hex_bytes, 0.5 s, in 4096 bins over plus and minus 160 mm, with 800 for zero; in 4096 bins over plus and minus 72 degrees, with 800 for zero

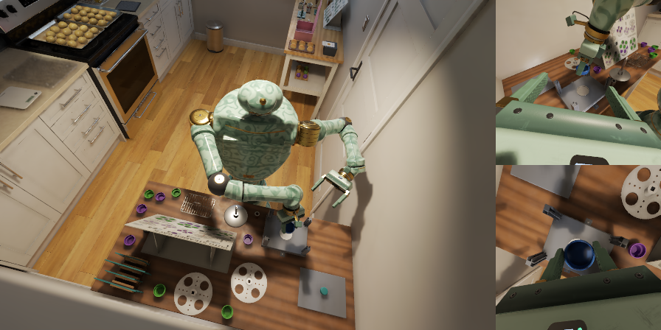R 263 1003 341, 14 94 -32, -92 0 -40, 53. L 408 905 454, -71 35 -62, -56 26 79, 110. Base. Camera 1164, 6 83 56, 100 -7 0

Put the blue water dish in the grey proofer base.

8008008008008008009AC8008008008008008000008628607E2
